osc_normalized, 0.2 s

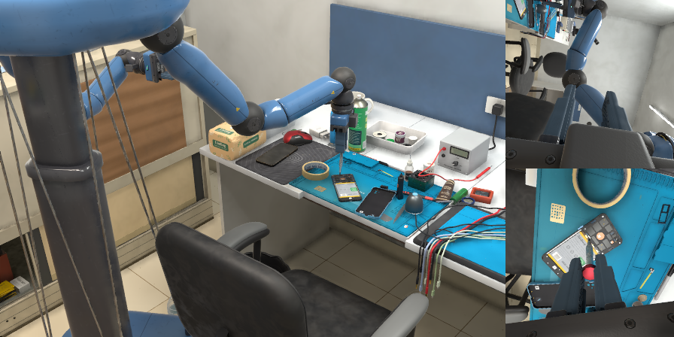R 397 -646 886, 0 0 -100, 98 -19 0, 16. L 473 -113 1097, -35 -94 -1, -1 0 100, 35. Base. Camera -1325 -737 1774, 85 19 -49, 19 -98 -4

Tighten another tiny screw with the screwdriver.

[0.006, -0.024, -0.002, 0.000, -0.001, 0.654, 0.99, 0.000, 0.000, 0.000, 0.000, 0.000, 0.000, 0.26, 0.000, 0.000, 0.000]
